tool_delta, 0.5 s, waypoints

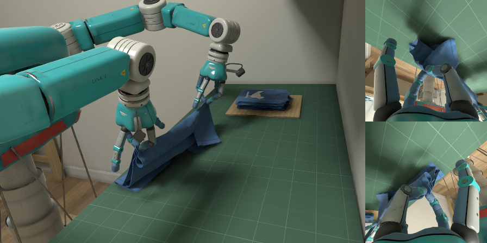R -129 275 569, -13 95 29, -81 -27 52, 0, tips 0 -6 119, 76 0 122, 0 6 119, -84 0 118. L 43 277 847, -32 95 1, 81 28 -51, 0, tips 0 7 120, 76 0 122, 0 -5 119, -75 0 122. Base. Camera 393, -4 37 93, 99 11 0

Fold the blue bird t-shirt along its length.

R499523495491501502500t500523481i500500501m500468469r499500500 L499477494507500499500t500476479i500500500m500531469r499500499 B500500500
